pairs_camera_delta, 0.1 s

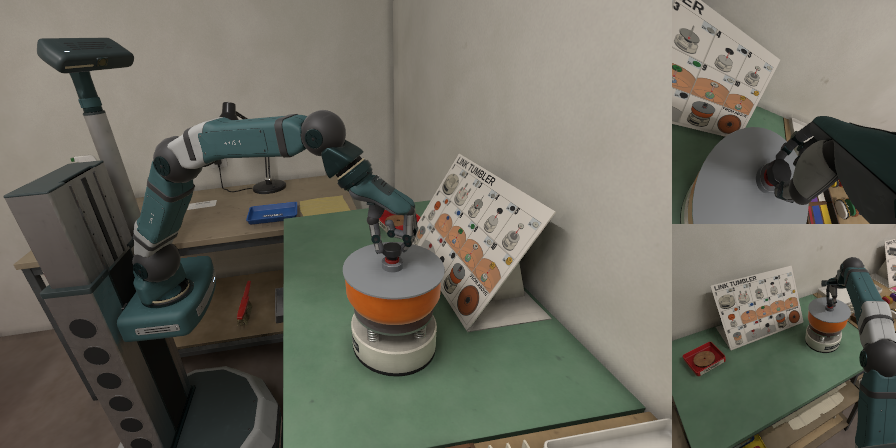R 105 39 672, 8 90 44, 91 11 -40, 13, tips 0 26 123, 20 65 125, 6 44 71. Camera 575, -8 -89 -44

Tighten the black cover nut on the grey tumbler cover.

position x=-2 y=+1 z=-3 rotation rx=+0.2 ry=+0.4 rz=+0.1 grip=-13 thumb thumb_x=+15 thumb_y=+11 thumb_z=-2 index index_x=-3 index_y=-10 index_z=-3 middle middle_x=+0 middle_y=+0 middle_z=+0
